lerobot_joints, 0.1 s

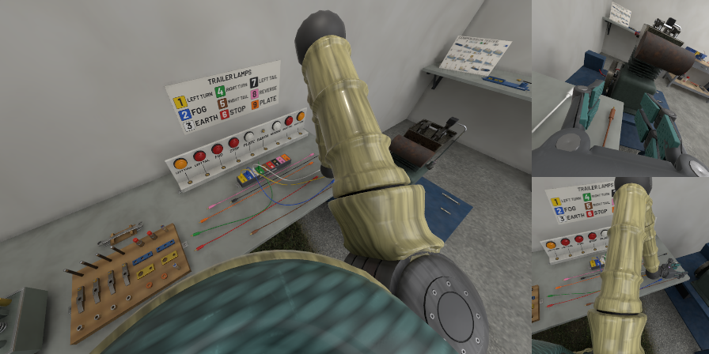R joints 116 15 -29 118 -130 -55 9, 505 -741 98, 11 -93 -36, -98 -15 9, 62. Torso joints 699. Base. Head -26 49. Camera 120 -36 745, 59 -29 -76, -44 -90 0
{"j1.pos": 116.0, "j2.pos": 15.4, "j3.pos": -28.5, "j4.pos": 118.5, "j5.pos": -130.4, "j6.pos": -55.0, "j7.pos": 9.4, "grip.pos": 56, "t1.pos": 699.4, "forward.pos": 0.0, "left.pos": 0.0, "turn_left.pos": 0.0, "pan.pos": -26.1, "tilt.pos": 49.0}

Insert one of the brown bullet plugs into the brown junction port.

{"j1.pos": 114.1, "j2.pos": 18.9, "j3.pos": -28.5, "j4.pos": 117.6, "j5.pos": -137.2, "j6.pos": -58.4, "j7.pos": 15.8, "grip.pos": 56, "t1.pos": 699.5, "forward.pos": 0.0, "left.pos": 0.0, "turn_left.pos": 0.0, "pan.pos": -25.9, "tilt.pos": 49.0}
